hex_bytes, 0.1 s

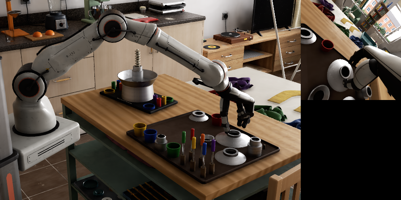R 349 760 1620, 8 99 -7, 78 -2 63, 66, tips 21 23 177, 33 110 178, 8 110 178, -14 57 94, -30 55 85. Base. Camera 1703, 0 37 93, 100 0 0

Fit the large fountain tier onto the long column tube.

8177FF841800800800836800800800800800800800800800800800800800800800800800800
